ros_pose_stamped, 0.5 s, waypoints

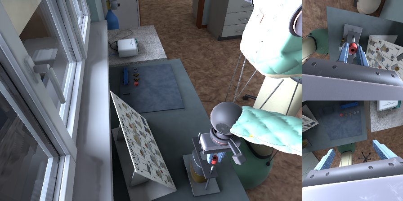R 632 -332 610, 0 0 -100, 0 -100 0, 110. L 546 493 240, 0 0 -100, 100 -5 0, 23. Camera 792 831 882, -9 -72 -69, -99 16 -4
right_pose: {position: {x: 0.6323, y: -0.3317, z: 0.6104}, orientation: {x: -1.000, y: 0.000, z: 0.000, w: 0.000}}
right_gripper: {position: 0.1100}
left_pose: {position: {x: 0.5455, y: 0.4931, z: 0.2402}, orientation: {x: 0.725, y: 0.689, z: -0.001, w: 0.001}}
left_gripper: {position: 0.0229}

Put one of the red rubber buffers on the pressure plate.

right_pose: {position: {x: 0.6338, y: -0.3317, z: 0.6097}, orientation: {x: -1.000, y: 0.000, z: 0.000, w: 0.000}}
left_pose: {position: {x: 0.5433, y: 0.5017, z: 0.2295}, orientation: {x: 0.725, y: 0.689, z: 0.000, w: -0.001}}
left_gripper: {position: 0.0000}
